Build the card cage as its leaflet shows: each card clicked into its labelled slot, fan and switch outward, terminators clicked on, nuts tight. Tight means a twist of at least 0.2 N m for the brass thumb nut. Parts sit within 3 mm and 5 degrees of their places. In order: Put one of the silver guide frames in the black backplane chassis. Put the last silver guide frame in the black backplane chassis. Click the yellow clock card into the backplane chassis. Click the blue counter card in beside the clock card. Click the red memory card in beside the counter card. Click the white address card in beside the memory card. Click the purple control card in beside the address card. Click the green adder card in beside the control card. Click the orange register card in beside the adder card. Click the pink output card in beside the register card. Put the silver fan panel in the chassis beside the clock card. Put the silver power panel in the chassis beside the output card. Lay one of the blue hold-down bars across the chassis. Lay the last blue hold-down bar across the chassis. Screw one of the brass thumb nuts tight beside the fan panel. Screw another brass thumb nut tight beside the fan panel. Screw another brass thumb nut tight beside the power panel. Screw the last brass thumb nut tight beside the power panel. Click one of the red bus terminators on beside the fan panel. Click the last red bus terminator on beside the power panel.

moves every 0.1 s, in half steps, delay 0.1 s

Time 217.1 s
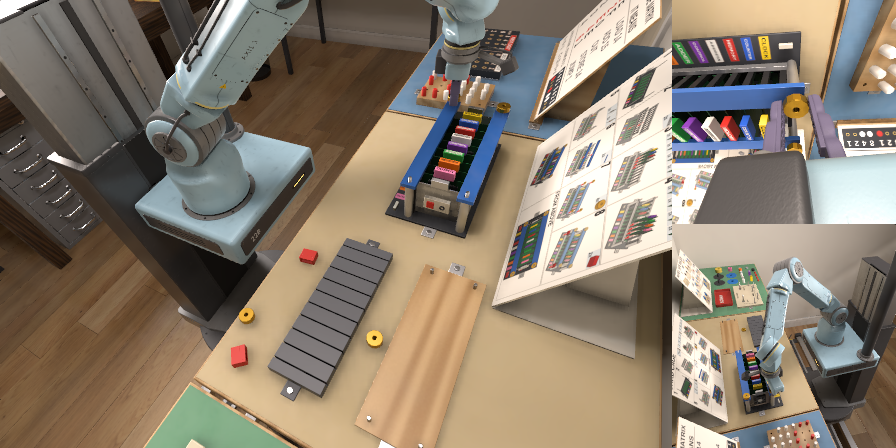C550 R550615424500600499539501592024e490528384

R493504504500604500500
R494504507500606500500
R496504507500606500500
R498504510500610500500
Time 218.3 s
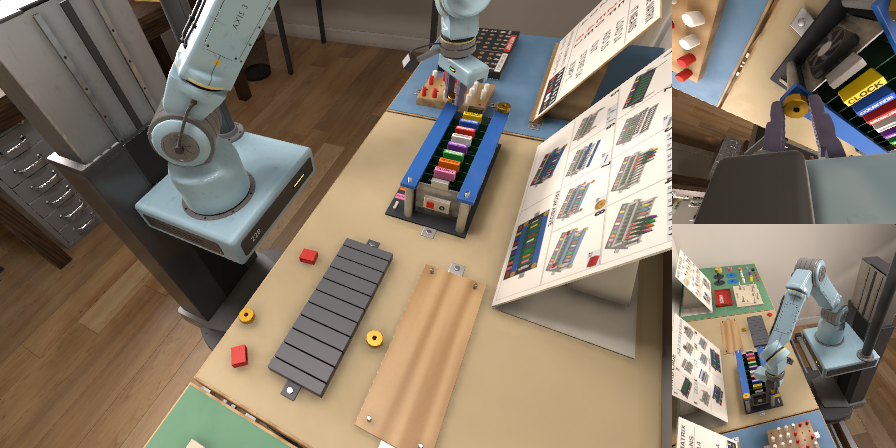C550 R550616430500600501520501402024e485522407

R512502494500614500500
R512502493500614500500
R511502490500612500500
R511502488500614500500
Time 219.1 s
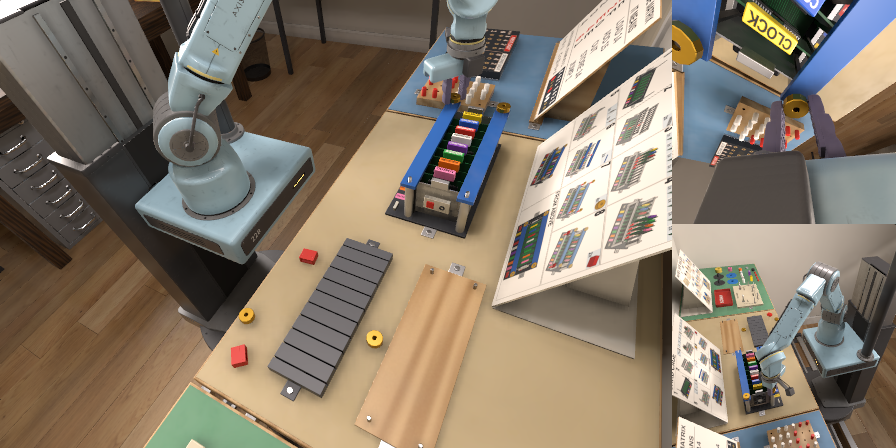C550 R554616428501600500400501490024e483523422

R500502484500614498500
R498500483500610498500
R495500485500610498500
R493500486500612498500
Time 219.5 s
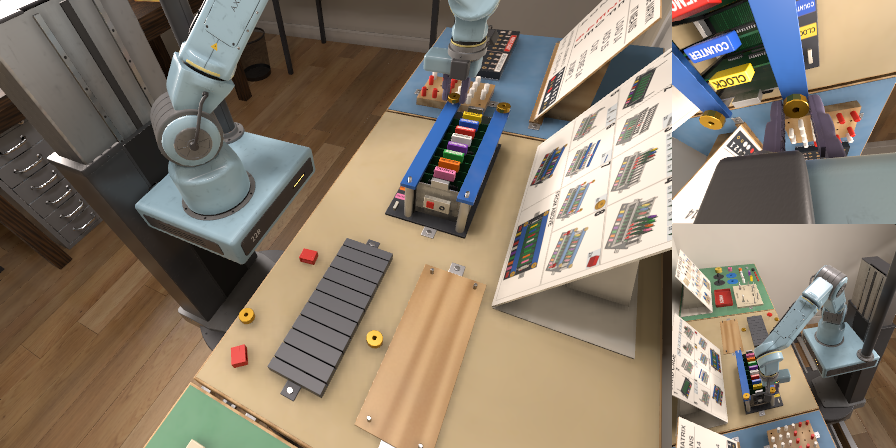C550 R553616425500600500427500568024e482525429

R493500488499610498500e490504533
R490500489499612498500
R492500492499596498500
R494500492499572498500
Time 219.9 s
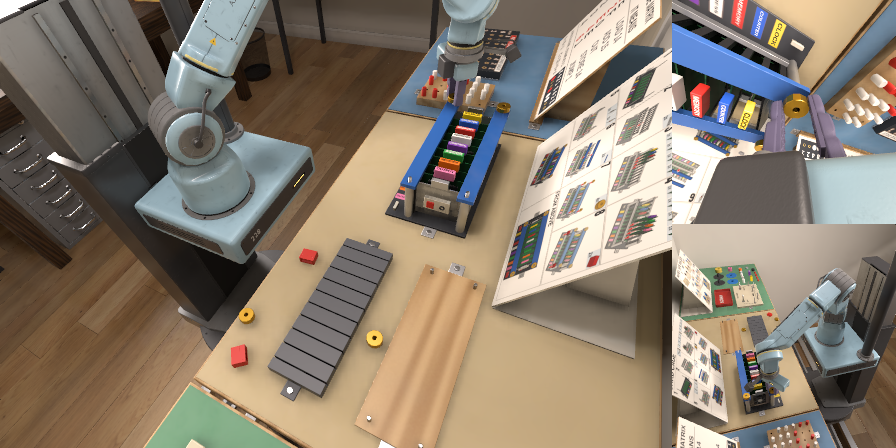C550 R551616424500600500495500600024e480526436

R497498493499544498500
R499498494498518500500
hold
R501498494498502500500
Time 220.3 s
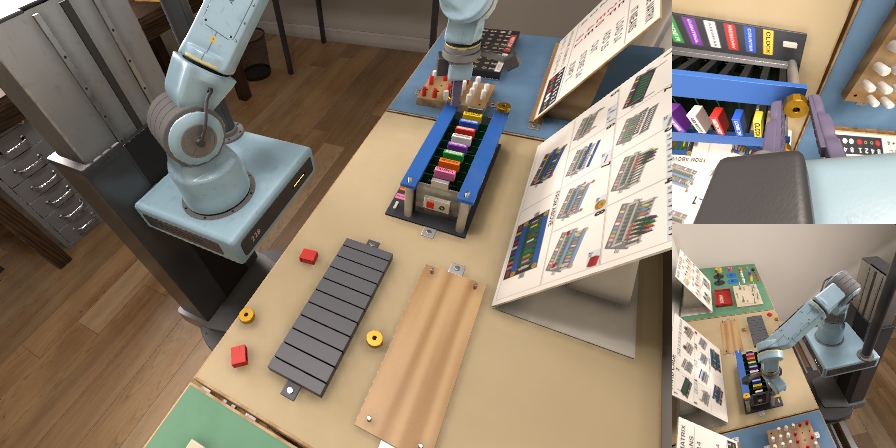C550 R550616424500600500514500599024e479527439

hold
R501500494498502500510
R502500492498500500506
R500500492
R500498498500478500500
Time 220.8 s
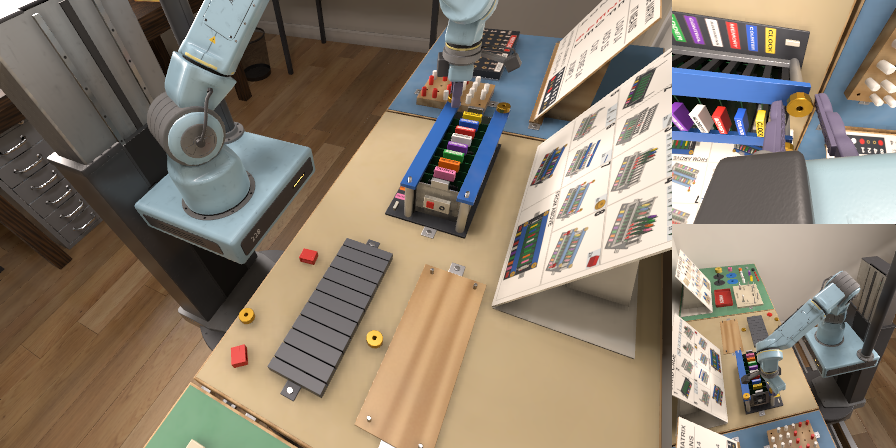C550 R550616423500600499515501599031e480527439

R506498501500450500500
R512500503500422500500
R513502505500398502500
R513500507500384502500
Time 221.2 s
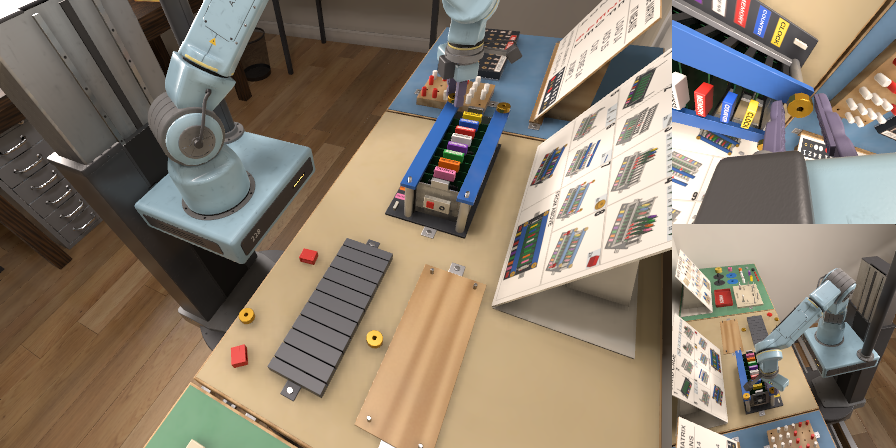C550 R552616424500600499469501595031e480526435

R510500509500384500500
R507500512500382500500
R507502514500384502500
R503500515500384502500
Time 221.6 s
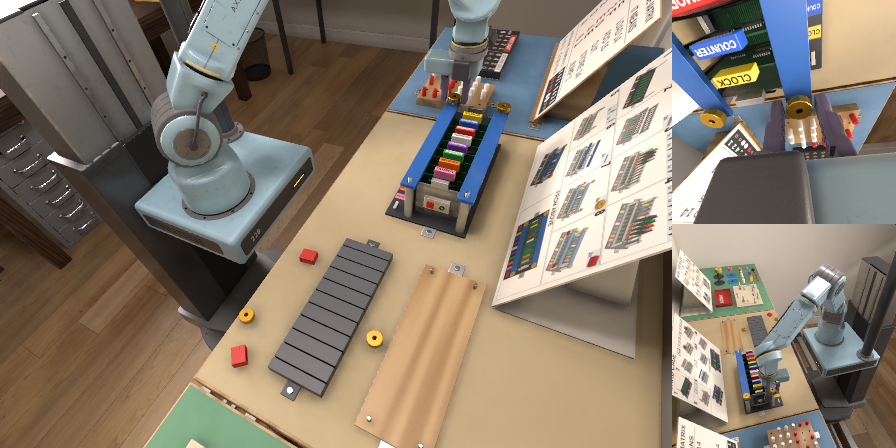C550 R554616426501600500407501537031e483524426

R498500516500382500500
R496500516500384500500
R495502513498382501500
R491500510498382501500
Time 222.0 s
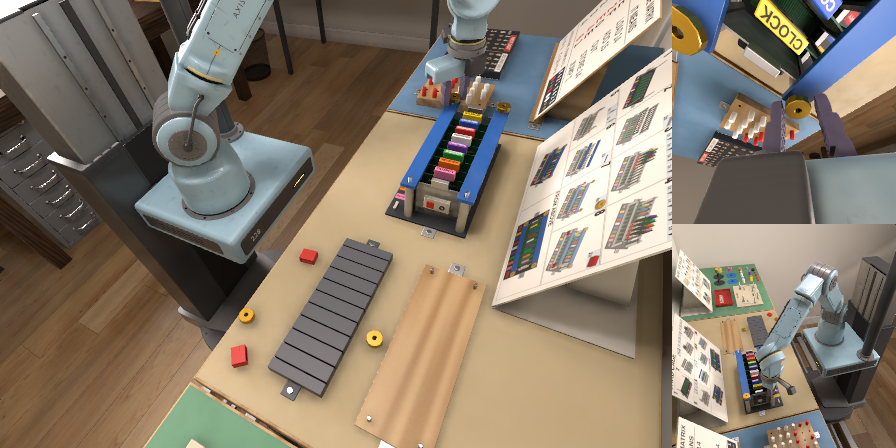C550 R554616429501600500413501451031e484523419

R488500509500382500500
R486500507500382500500
R485500503500384502500
R484500500500386502500
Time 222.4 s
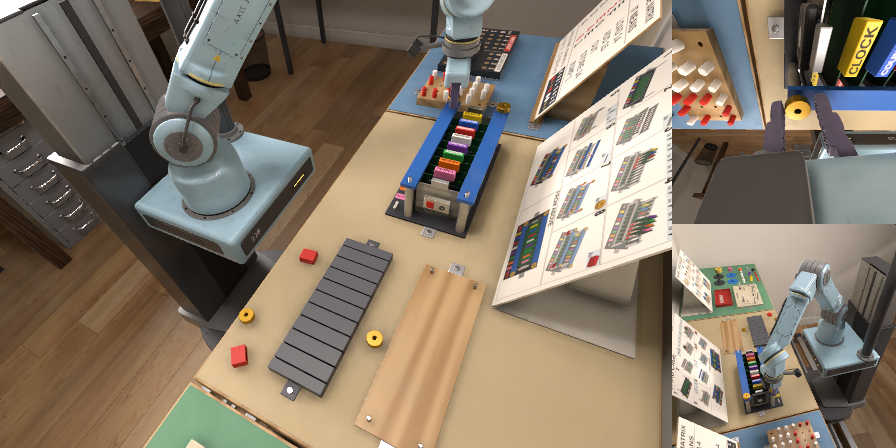C550 R551616431500600500485500401031e485522411

R484502496500386500500
R487500493500384500500
R490500491500386500500
R490500489500390500500
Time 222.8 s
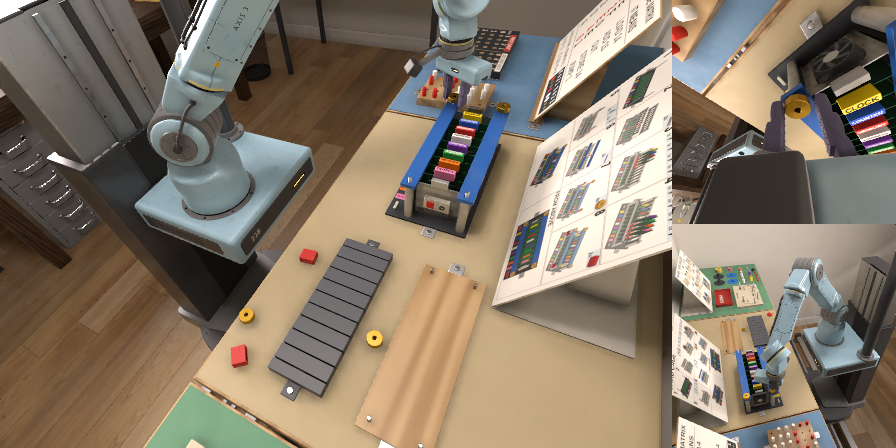C550 R548616429500600500566500425031e485522403

R493500488500390500500
R497500487500388500500
R499502485500392500500
R501502486500394500500
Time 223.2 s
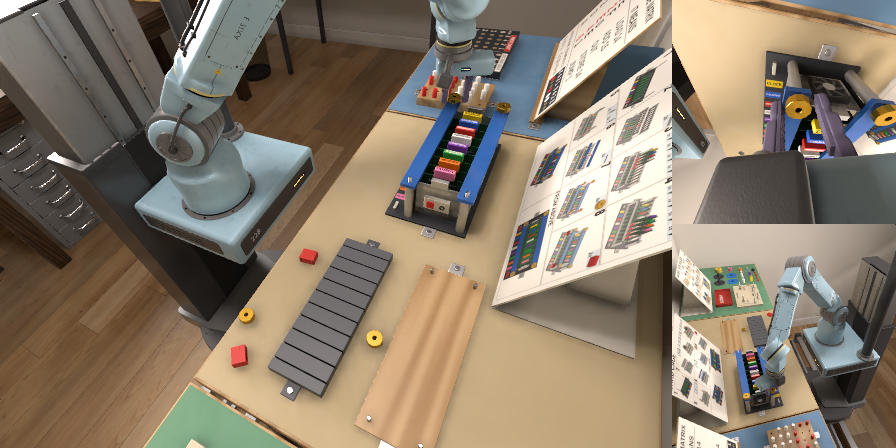C550 R547616427500600500600500499031e486522395

R505500487500394500500
R507500489500394498500
R509500490500396500500
R510500492500400500500
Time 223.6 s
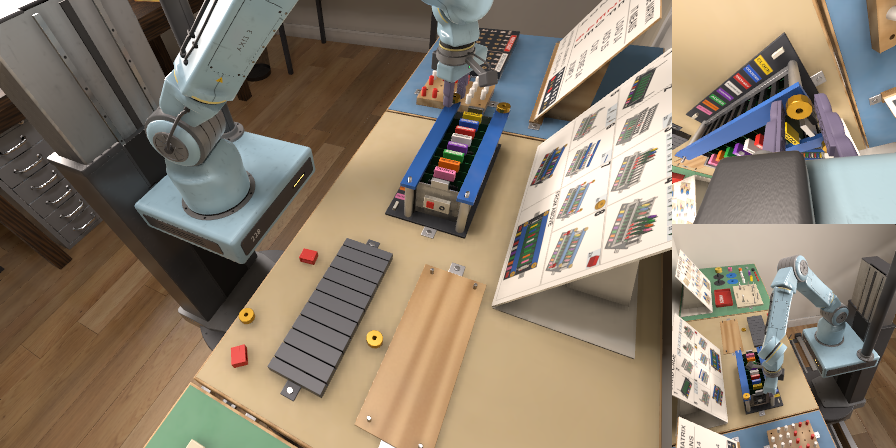C550 R548616424500600499562500578031e488526386

R512500494500414500500
R509500496500432500500
R504500499500460500500
R500502500500486500500
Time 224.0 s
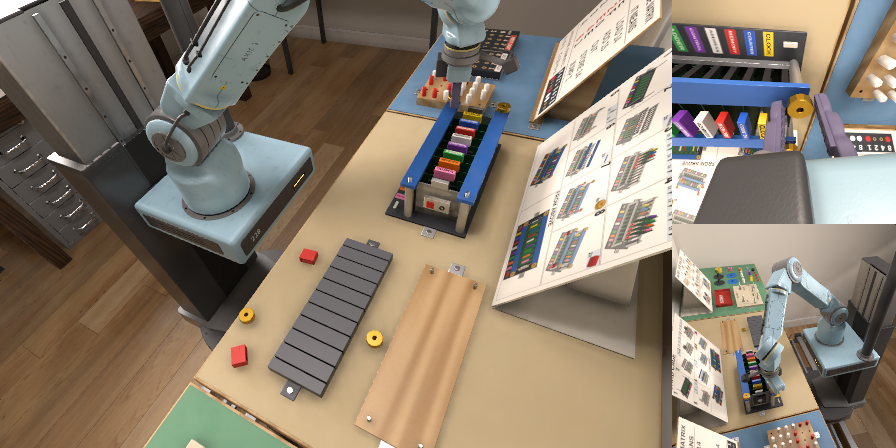C550 R550616423500600500518500598031e490528382

hold
hold
R501500504502500500469
R501500506502504500500
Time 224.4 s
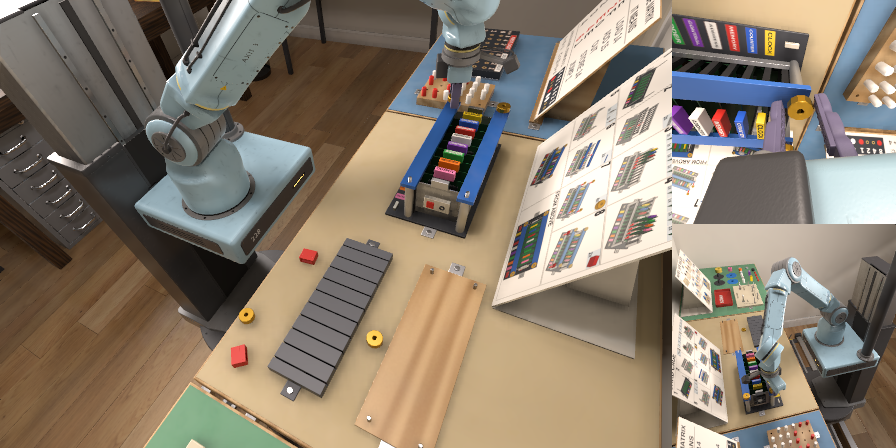C550 R550616423500600500515500599031e490529382

R497500503500528500500
R496500501500556500500
R493500503500578500500
R493500504500594502500
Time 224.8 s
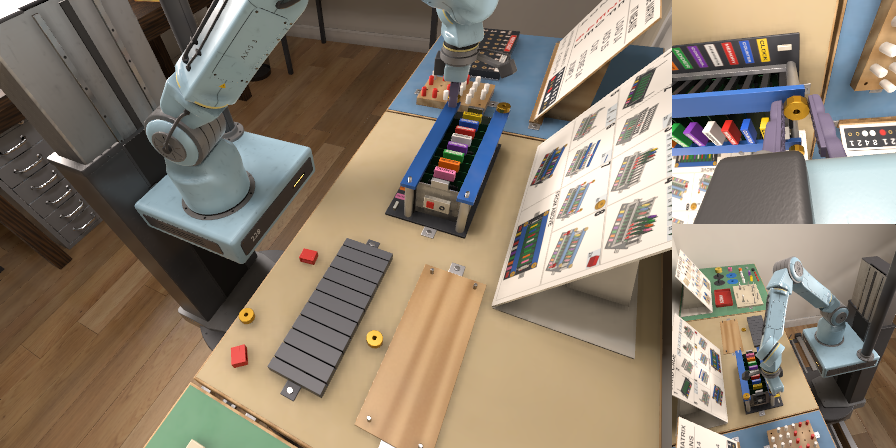C550 R549616424500600500550499587024e489527385

R492500506500604502500
R494500509500608500500
R496500509500608500500
R498500510500608500500
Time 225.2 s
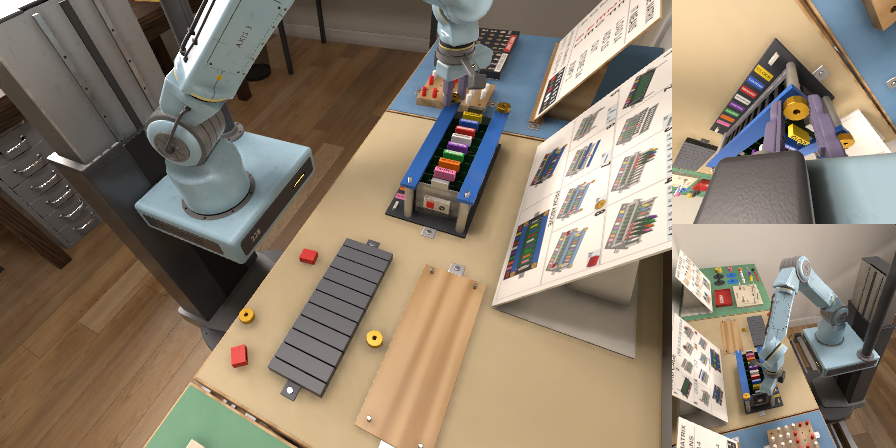C550 R548616426500600500594500534024e487524390

R500500510500606500500
R502498509500610500500
R504498509500612500500
R506498508500610500500
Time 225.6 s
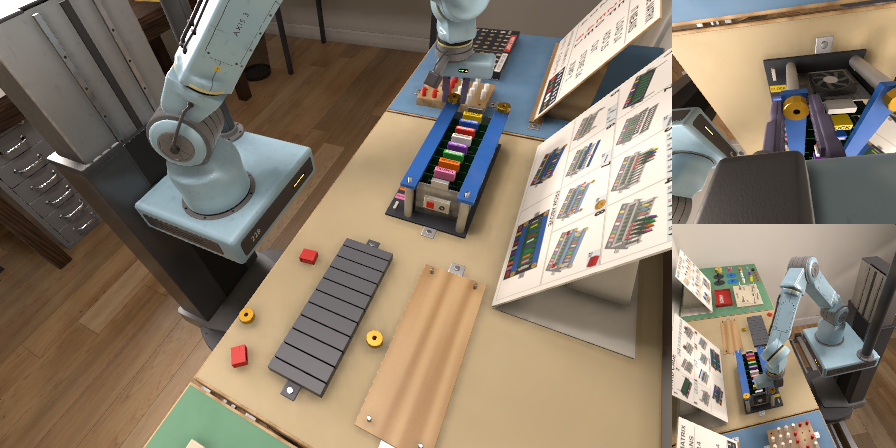C550 R548616428501600500589500455024e486522398

R509498506500612500500
R509498504500612500500
R512498501502612500500
R513498499502614500500e500504525
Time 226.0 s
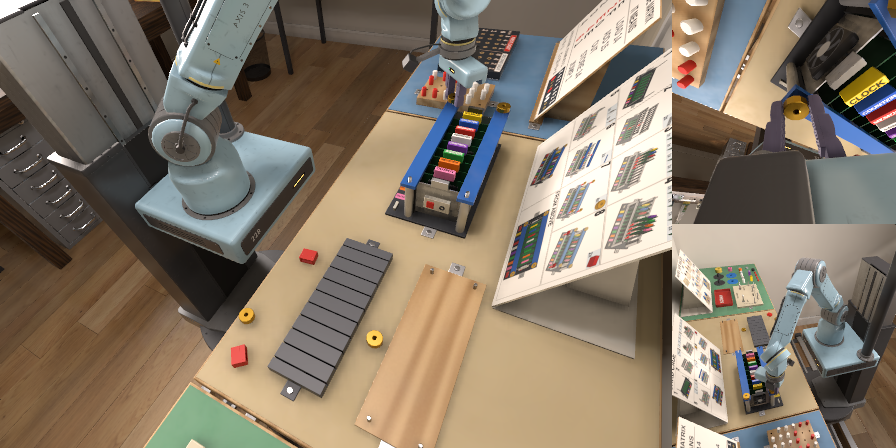C550 R550616430500600500525500403024e485522407

R511498496500614500500
R512498494500616500500
R510498492500616500500
R509498490500616498500
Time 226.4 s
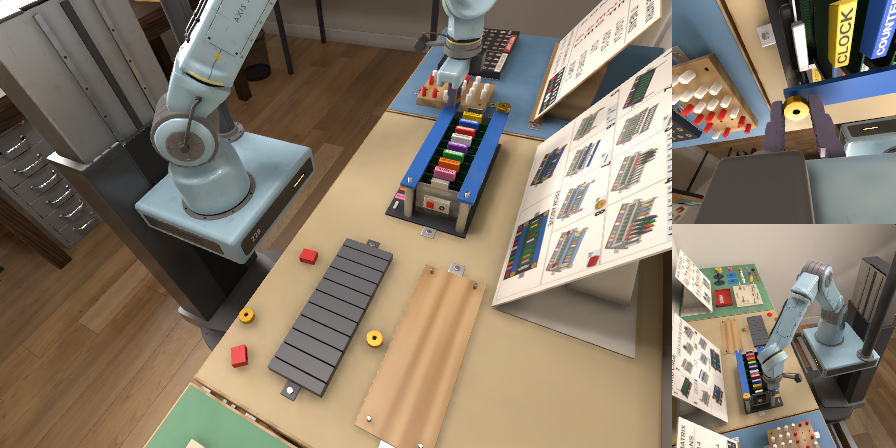C550 R552616430500600500441500419024e485523414

R507498487500618498500
R503498486502618499500
R501498486500618498500
R499498485500616498500
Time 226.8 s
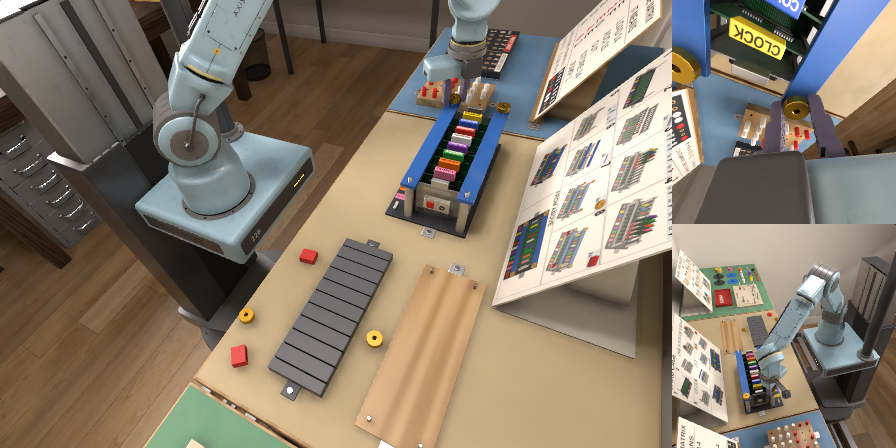C550 R554616427500600500400500506024e484524422

R495496486500616498500
R493496488500618498500
R492496490500616498500
R490496491500618498500
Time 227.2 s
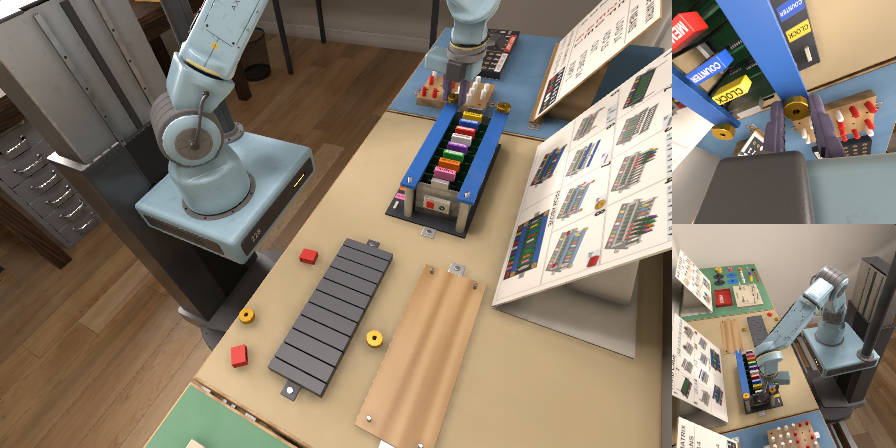C550 R552617425500600500443500582024e482525430

R489496493500610498500
R491496496500594498500
R493496496500572498500
R497494497500538500500
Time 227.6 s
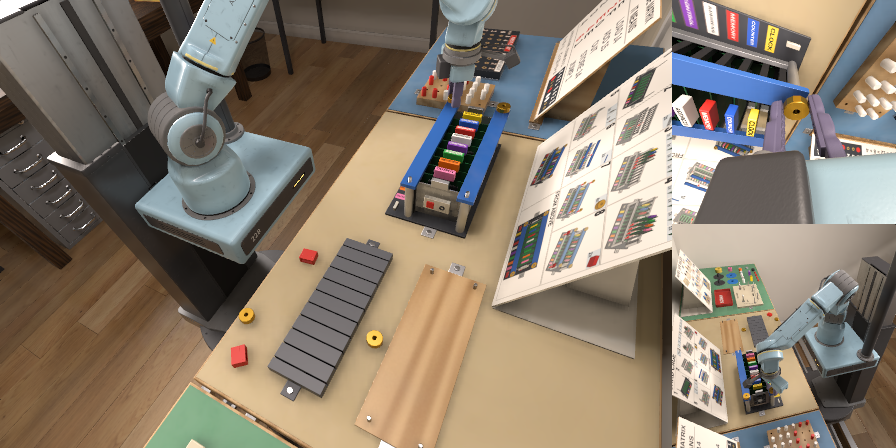C550 R550617424500600500504500600024e480526437

hold
hold
R499494496498500500510
R499494494498496500506
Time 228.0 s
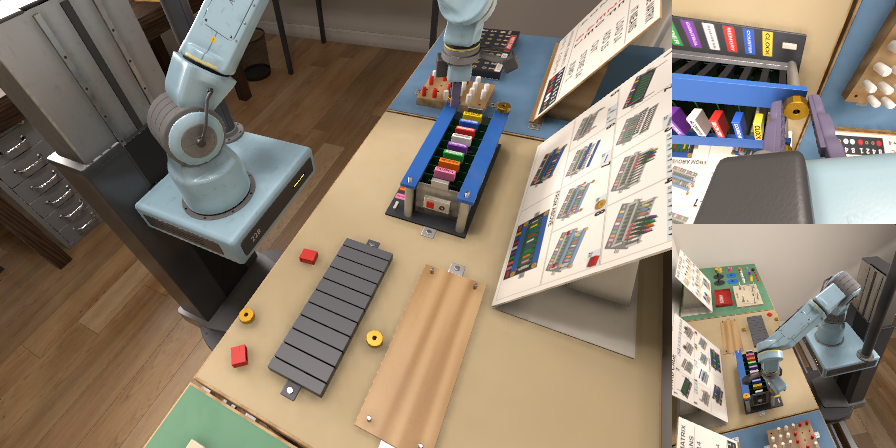C550 R550617425500600500515500599024e479527439

R503498497500472500500
R508504500500444500500
R510502502500414502500
R514500503500392502500
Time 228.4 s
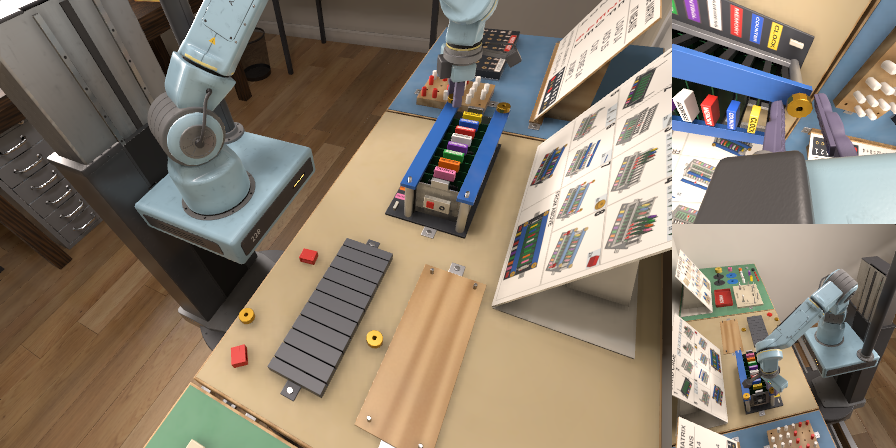C550 R551616424500600500486500599030e480526436

R515500508500386502500
R512500511500382502500
R507502512500382500500
R505502514500382500500
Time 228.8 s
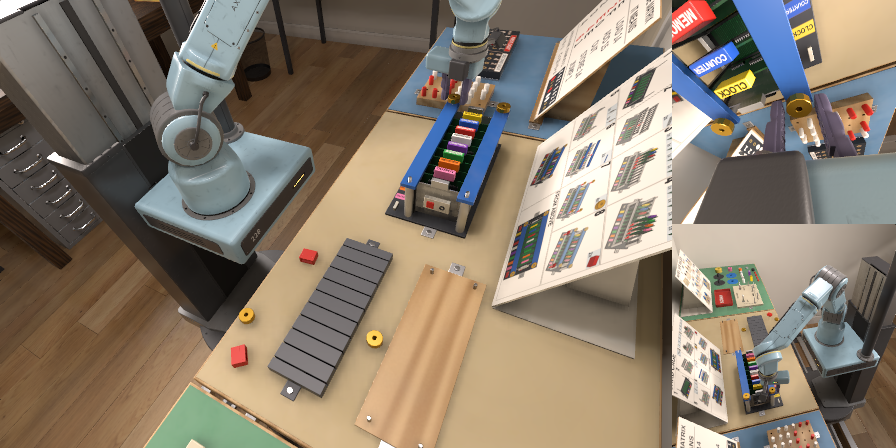C550 R554616426500600500409500542031e483524425

R503500515500384502500
R500500516500386502500
R497500514500384500500
R493500513500384500500
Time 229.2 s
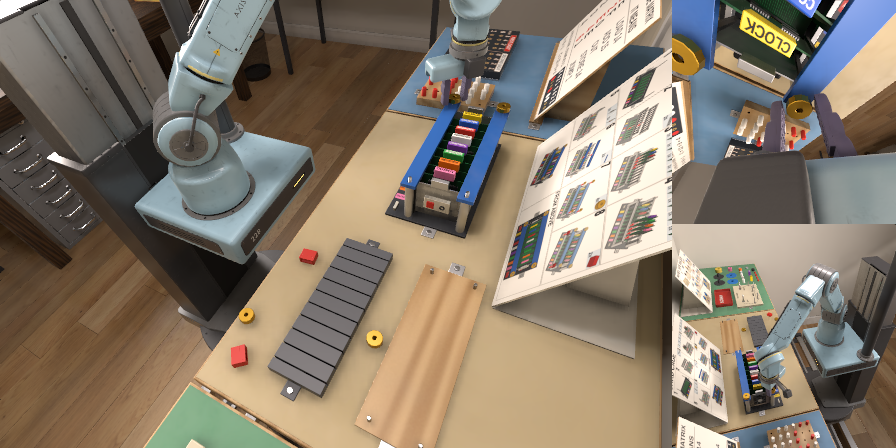C550 R554616428500600500406500467030e485524420

R489500512500384500500
R488500509498382500500
R486500505498384500500
R485500503500384502500
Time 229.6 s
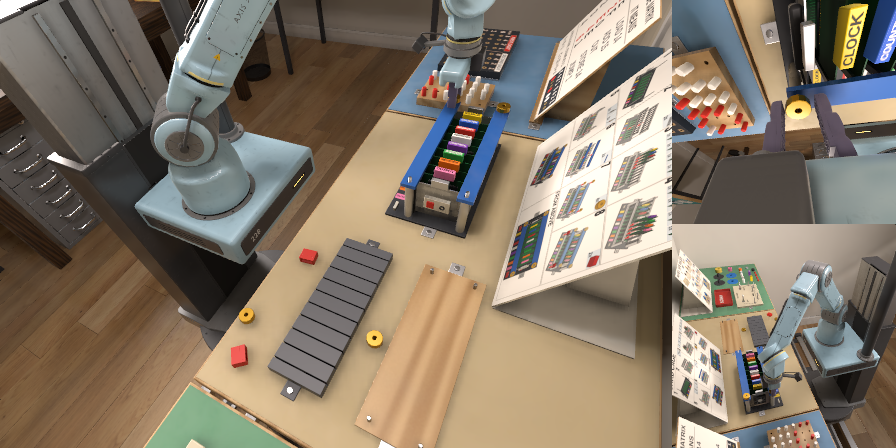C550 R551616431501600500478500402031e485522411

R486500499500386502500
R484500496500382500500
R485500494500386500500
R488500491500388500500
